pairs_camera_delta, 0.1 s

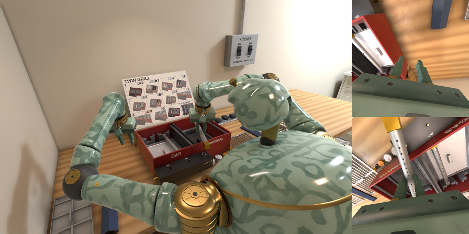R 118 65 852, 2 79 61, -99 8 -7, 19. L -217 108 797, 7 77 64, -100 4 6, 34. Base. Camera 606, -4 -90 -43

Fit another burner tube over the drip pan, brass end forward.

R: position x=+0 y=+0 z=+0 grip=-19 | L: position x=+0 y=+6 z=+3 rotation rx=-0.2 ry=-0.1 rz=+0.1 | base forward=+0 left=+0 turn_left=+0.0
